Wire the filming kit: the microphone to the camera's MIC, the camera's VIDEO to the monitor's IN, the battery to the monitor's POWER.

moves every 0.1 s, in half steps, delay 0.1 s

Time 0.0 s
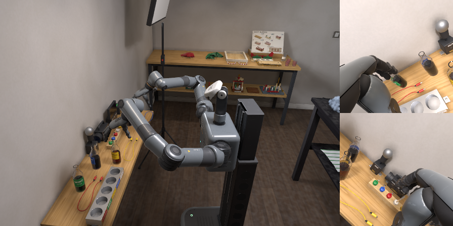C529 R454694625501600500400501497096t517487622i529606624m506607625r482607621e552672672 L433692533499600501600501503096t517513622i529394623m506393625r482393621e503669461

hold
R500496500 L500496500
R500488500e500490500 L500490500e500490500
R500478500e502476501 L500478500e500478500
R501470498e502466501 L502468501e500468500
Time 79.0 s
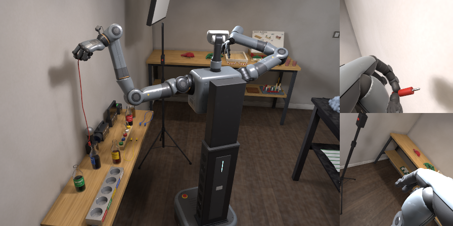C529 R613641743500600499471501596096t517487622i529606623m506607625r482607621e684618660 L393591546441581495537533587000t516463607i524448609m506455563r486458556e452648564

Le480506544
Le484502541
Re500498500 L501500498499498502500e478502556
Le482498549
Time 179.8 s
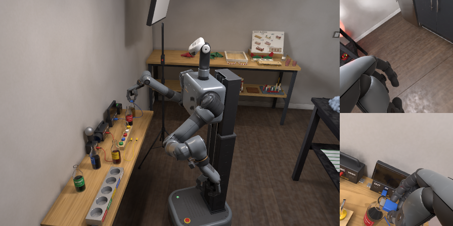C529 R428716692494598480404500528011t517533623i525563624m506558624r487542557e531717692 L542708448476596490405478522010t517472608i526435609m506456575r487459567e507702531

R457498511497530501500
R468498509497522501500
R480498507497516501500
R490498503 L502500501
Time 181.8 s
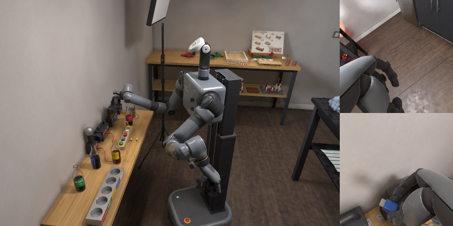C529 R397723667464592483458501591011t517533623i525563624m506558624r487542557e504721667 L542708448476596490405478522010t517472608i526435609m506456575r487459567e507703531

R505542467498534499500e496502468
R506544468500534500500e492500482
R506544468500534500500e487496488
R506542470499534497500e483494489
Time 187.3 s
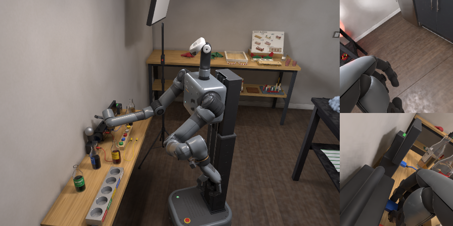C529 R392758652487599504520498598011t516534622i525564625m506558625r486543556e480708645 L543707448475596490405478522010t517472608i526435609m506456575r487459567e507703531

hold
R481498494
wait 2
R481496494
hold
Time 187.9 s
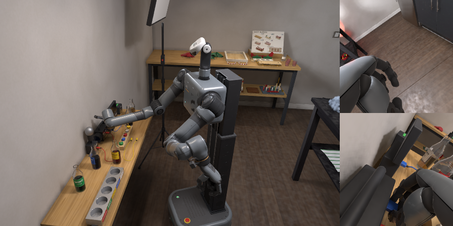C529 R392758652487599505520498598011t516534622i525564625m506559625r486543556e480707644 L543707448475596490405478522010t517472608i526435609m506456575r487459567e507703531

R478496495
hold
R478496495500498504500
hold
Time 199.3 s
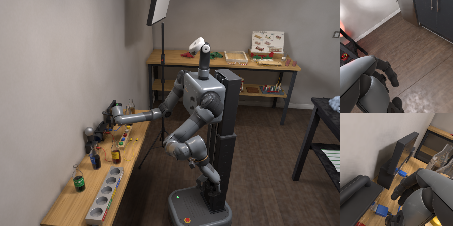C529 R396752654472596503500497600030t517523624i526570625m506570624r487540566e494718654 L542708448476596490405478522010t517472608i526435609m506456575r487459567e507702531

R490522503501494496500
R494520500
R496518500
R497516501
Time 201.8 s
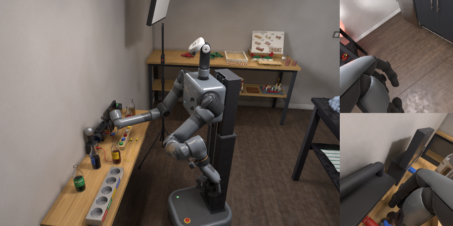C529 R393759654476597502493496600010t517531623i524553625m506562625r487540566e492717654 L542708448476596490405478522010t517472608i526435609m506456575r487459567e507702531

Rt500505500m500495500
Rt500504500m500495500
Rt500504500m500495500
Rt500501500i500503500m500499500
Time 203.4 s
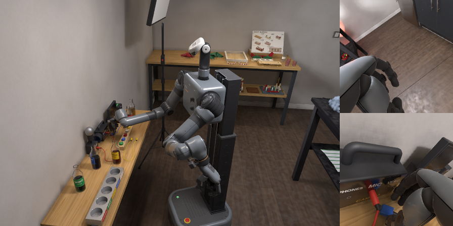C529 R397761651490599499448495585029t517524624i526569625m506570625r487540566e498719664 L542708448476596490405478522010t517472608i526435609m506456575r487459567e507703531

R500500500
hold
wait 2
R500504500501500498500
R498508499505502493500
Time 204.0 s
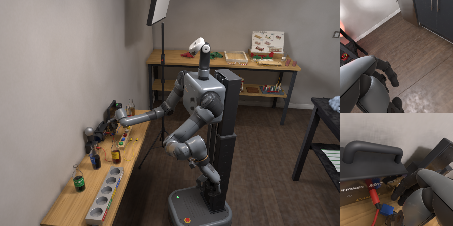C529 R397761651490600499447496585029t517524624i526569625m506570625r487540566e498719664 L542708448476596490405478522010t517472608i526435609m506456575r487459567e507703531

R497510501507502492500
R497510501507500494500
R500510500504500495500
R500510500
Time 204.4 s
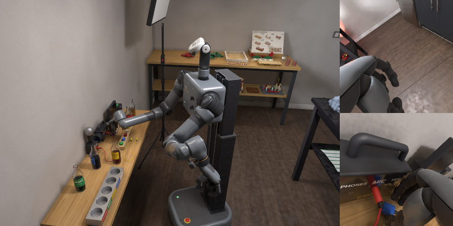C529 R396764651495600503447495585029t517524624i526569625m506570625r487540566e496718662 L542708448476596490405478522010t517472608i526435609m506456575r487459567e507703531

R500510500
R500510500
R500508500
R500508500
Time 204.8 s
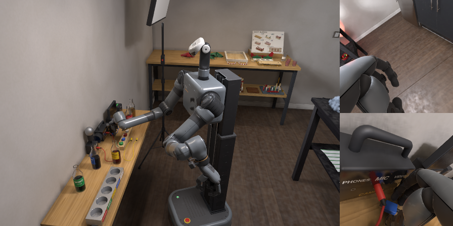C529 R397766651496600504448495585029t517524624i526569625m506570625r487540566e495718662 L542708448476596490405478522010t517472608i526435609m506456575r487459567e507703531

R500510500
R500500500
hold
hold
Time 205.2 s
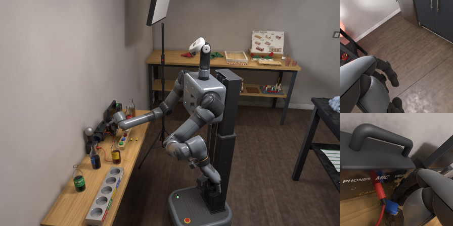C529 R397766651496600503448495585029t517524623i526569625m506570625r487540566e495718661 L542708448476596490405478522010t517472608i526435609m506456575r487459567e507703531

hold
hold
hold
Rt500504500i500497500m500497500
Rt500506500i500495500m500495500
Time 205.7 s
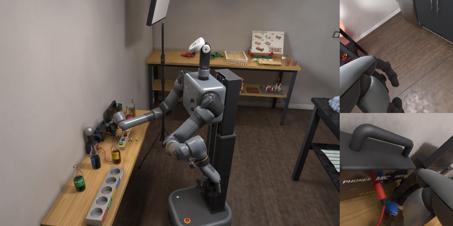C529 R396766651496600504448495585029t517524624i526569625m506570625r487540566e495718661 L542708448476596490405478522010t517472608i526435609m506456575r487459567e507703531

Rm500495500
Rt500505500i500495500m500495500
Rt500504500i500495500m500495500
Rt500504500i500495500m500495500
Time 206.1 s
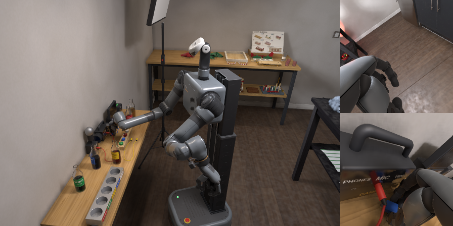C529 R396766651496600504448495585017t517530624i525564625m506563625r487540566e495718661 L542708448476596490405478522010t517472608i526435609m506456575r487459567e507703531

Rt500499500i500500499m500494500
R502502501t501505499i500497499m500498499
Rt501513496i499493498m500496497r500500498
Rt502521493i499489497m500494496r500500497
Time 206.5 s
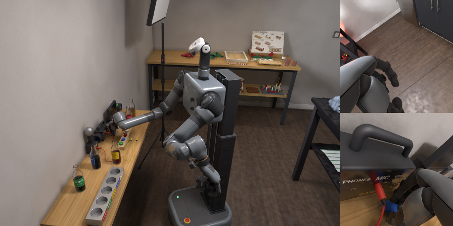C529 R397766651496600503448495585015t517530624i525563625m506560625r487540566e495718661 L542708448476596490405478522010t517472608i526435609m506456575r487459567e507703531

Rt502522492i499488496m500493496
Rm500492496r500500497
R500502500r500500497
Rt503520493
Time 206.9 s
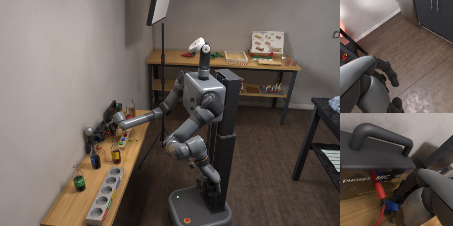C529 R397766651496600504448495585012t516533623i525562625m506559624r487541563e496718661 L542708448476596490405478522010t517472608i526435609m506456575r487459567e507703531

Rr500500497
hold
hold
Rr500501498
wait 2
R501498503500508500500r500501499
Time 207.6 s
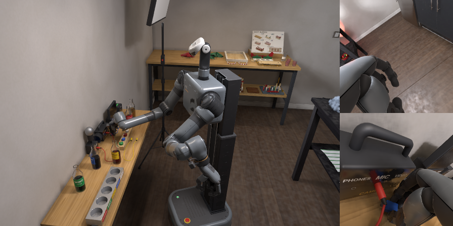C529 R397766651496600504448495585012t516533623i525562625m506559624r487541558e496718661 L542708448476596490405478522010t517472608i526435609m506456575r487459567e507703531

R503492503499516502500
R503486503498524506500
R505482504500532506500
R505484504500536506500
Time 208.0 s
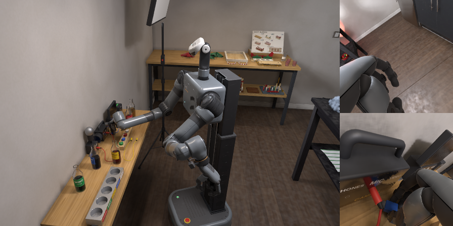C529 R397764651494600503460495592012t516533623i525562625m506559624r487542557e495718659 L542708448476596490405478522010t517472608i526435609m506456575r487459567e507703531

R501488503497534507500
R500490500497534507500
R499490502499534508500
R499492502499534508500
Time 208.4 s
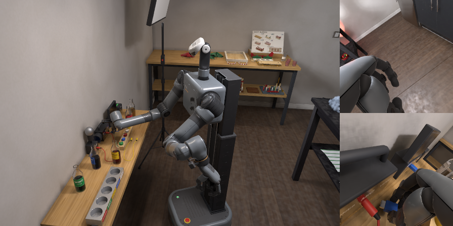C529 R397761652489599504486494599012t516533623i525562625m506559624r487542557e492717654 L542708448476596490405478522010t517472608i526435609m506456575r487459567e507703531

R499492502498534506500
R500490500498534506500
R498490499497534507500
R499492502498528506500
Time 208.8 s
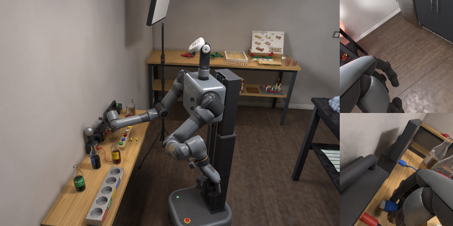C529 R397760652485599506513496599012t516533623i525562625m506559624r487542557e488714648 L542708448476596490405478522010t517472608i526435609m506456575r487459567e507703531

R500496500499520504500
R500498500
hold
hold
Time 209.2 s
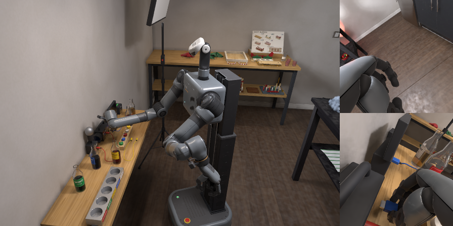C529 R397759652483598507525497597012t516533623i525562625m506559624r487542557e485712646 L542708448476596490405478522010t517472608i526435609m506456575r487459567e507703531

hold
R497498501502502501500
R493498501501504503500
R490498503500504504500
R488498504500504504500
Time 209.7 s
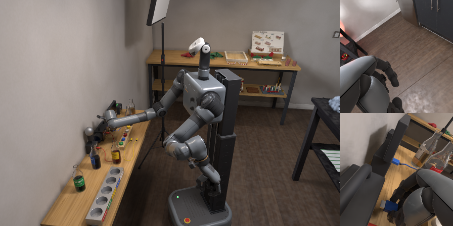C529 R396759653482598508527497596012t516533623i525562625m506559624r487542557e485712645 L542708448476596490405478522010t517472608i526435609m506456575r487459567e507703531

R488498502500504504500
R491498501
R493498501
R495500502
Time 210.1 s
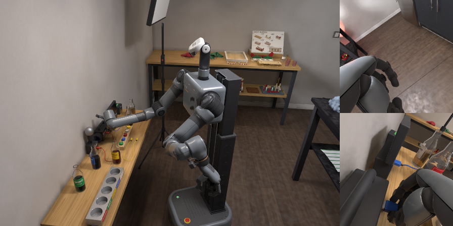C529 R393758653480598508529498596012t516532623i525562625m506559624r487542557e483710645 L542708448476596490405478522010t517472608i526435609m506456575r487459567e507703531

hold
hold
hold
R498500499
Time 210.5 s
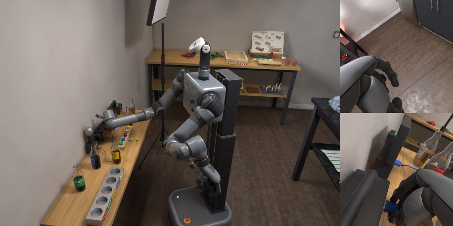C529 R393758653480598508529498596012t516533623i525562625m506559624r487542557e482710645 L542708448476596490405478522010t517472608i526435609m506456575r487459567e507703531

R496500499
R497498497
R497498497
R498500495
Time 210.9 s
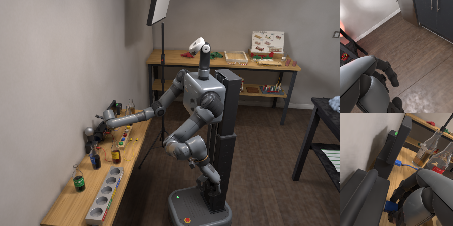C529 R393758653480598509529498596012t515533623i525562625m506559624r487542557e482709644 L542708448476596490405478522010t517472608i526435609m506456575r487459567e507703531

R498500495
hold
hold
R494498500
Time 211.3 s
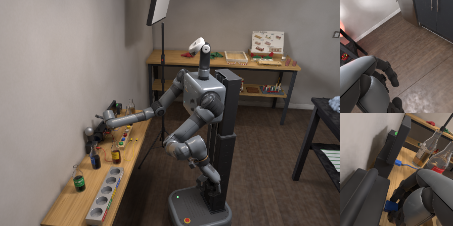C529 R393758652480598509529497596012t516533623i525562625m506559623r487542557e482709644 L542708448476596490405478522010t517472608i526435609m506456575r487459567e507703531

R491498501
hold
hold
R494500498
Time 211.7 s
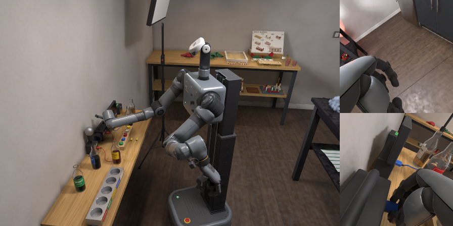C529 R393758653480598509529497596012t516533623i525562625m506560624r487542557e481709644 L542708448475596490405478522010t517472608i526435609m506456575r487459567e507703531

hold
hold
hold
hold
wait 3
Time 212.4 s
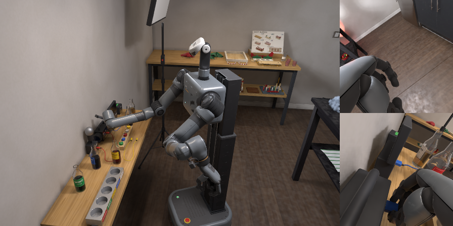C529 R393758653480598509529497596012t516533623i525562625m506560624r487542557e481709644 L542708448475596490405478522010t517472608i526435609m506456575r487459567e507703531

hold
hold
hold
hold
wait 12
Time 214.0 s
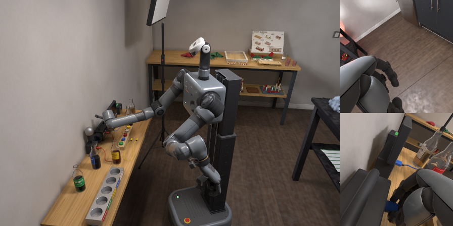C529 R393758653480598509529497596012t516533623i525562625m506560624r487542557e481709644 L542708448476596490405478522010t517472608i526435609m506456575r487459567e507703531

hold
hold
hold
hold
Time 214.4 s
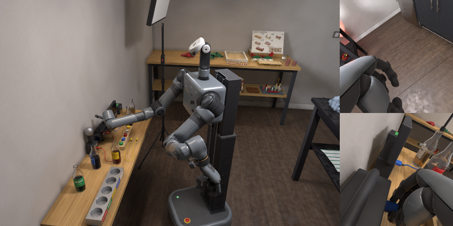C529 R393758653480598509529497596012t516533623i525562625m506560624r487542557e481709644 L542708448476596490405478522010t517472608i526435609m506456575r487459567e507703531

hold
hold
hold
hold
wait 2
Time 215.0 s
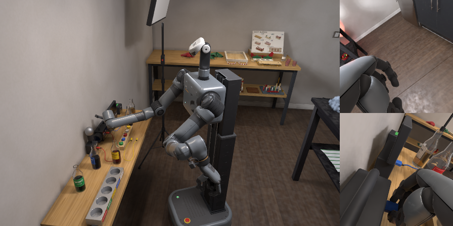C529 R393758653480598509529497596012t516533623i525562625m506560624r487542557e481709644 L542708448476596490405478522010t517472608i526435609m506456575r487459567e507703531

hold
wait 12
R493498497t504527489i499484495m500488495
R490498498499498502500t504529488i499483494m500487494r500501499
R490498498
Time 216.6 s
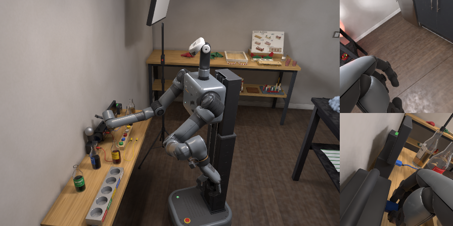C529 R393758653480598509529497596011t516533623i525563625m506560624r487542557e481709644 L542708448475596490405478522010t517472608i526435609m506456575r487459567e507703531

R488500497500496504500t505529488m500486494
R488498497
hold
hold
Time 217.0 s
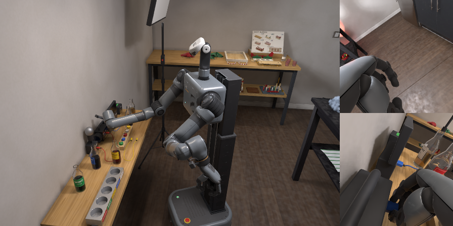C529 R392759653479597509528498596011t515534623i525563625m506561624r486543556e481709644 L542708448475596490405478522010t517472608i526435609m506456575r487459567e507703531

hold
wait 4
R487496495t506531486i498480493m500483492
R484494496t506533484i498479492
R483494495m500482491
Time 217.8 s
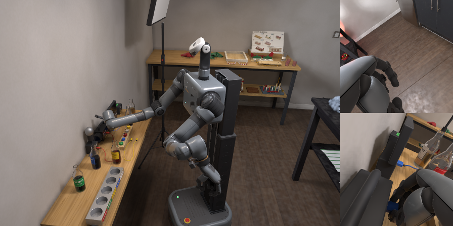C529 R392759653479597509528497596011t515534623i525563625m506561624r486543556e481708644 L542708448475596490405478522010t517472608i526435609m506456575r487459567e507703531

R484498496t506533484
R485498494
R485496494499498504500
hold
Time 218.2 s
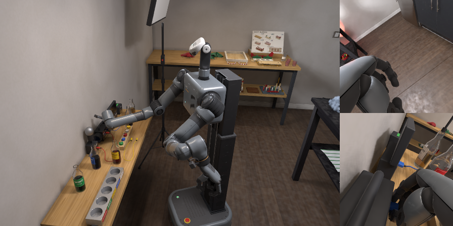C529 R391758653480598509529497596011t515535623i525563625m506561624r486543556e480707643 L542708448475596490405478522010t517472608i526435609m506456575r487459567e507703531

hold
hold
R491498496499498502500t506532485m500483492
R496498499t506529487i498481493m500484493
R500498500500500500500t505527489m500485494
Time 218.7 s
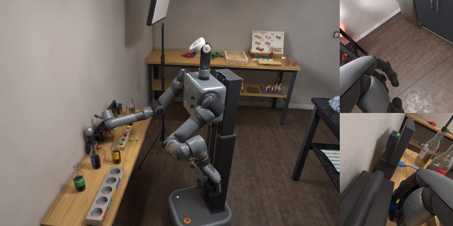C529 R391758653479598508529498596011t515534623i525563625m506560624r486543556e480707643 L542708448475596490405478522010t517472608i526435609m506456575r487459567e507703531

R502500501t505526489i499482494m500486494
R504500500t504525490i499483494
Rm500487494
R504500501 L500500500
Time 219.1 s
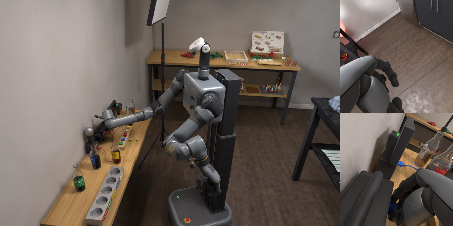C529 R391758653480598508529498596011t516534623i525563625m506560624r486543556e481708644 L542708448476596490405478522010t517472608i526435609m506456575r487459567e507703531

Rt504525491m500488495 L500500500
Rt504524491i499484495
hold
hold
R498498499t503522492i499487495m500490495r500499501
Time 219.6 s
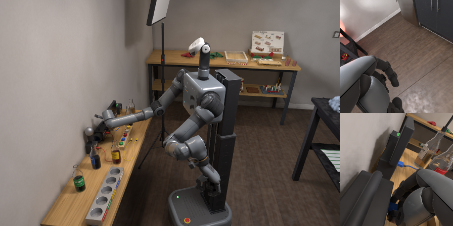C529 R391758653479597508529498596011t516533624i525562626m506559624r486543556e481709644 L542708448476596490405478522010t517472608i526435609m506456575r487459567e507703531

R494498500t502511496i500494497m500498498r500498504
Rt501498500i500503499m500506500r500498507
Rt501493500i501506499m500509500r500500507
R497500501t501492500m500509501r500500506 L500500500
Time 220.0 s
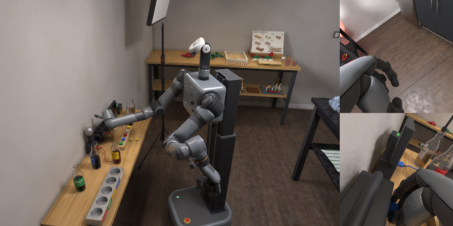C529 R391758653480598508529498596015t516531623i525564625m506562624r487541561e480708644 L542708448476596490405478522010t517472608i526435609m506456575r487459567e507703531

R502498501i500504500m500507501r500499504
R506494500t500498500i500501500m500502500
R507486499
R512470496500498504500m500499500
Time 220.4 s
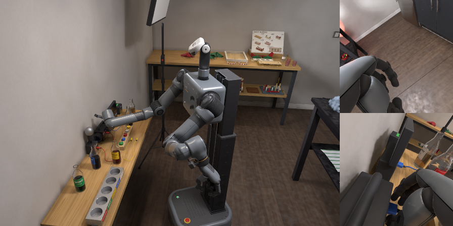C529 R392757653480598508529498596028t517525623i525568624m506569625r487540566e481708644 L542708448476596490405478522010t517472608i526435609m506456575r487459567e507703531

R521456496501496509500m500499500
R532444496500492515500e544536529
R538438498503488520500
R532448500501490520500
